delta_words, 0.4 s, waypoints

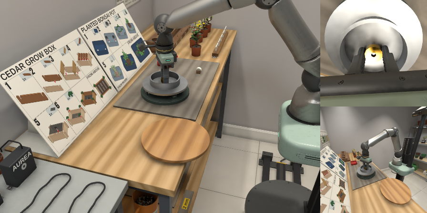R 9 563 1093, 0 100 0, -21 0 98, 30. Base. Camera 636, -1 53 84, 100 2 0

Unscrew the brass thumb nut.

R right 0 ccw 9 close 30
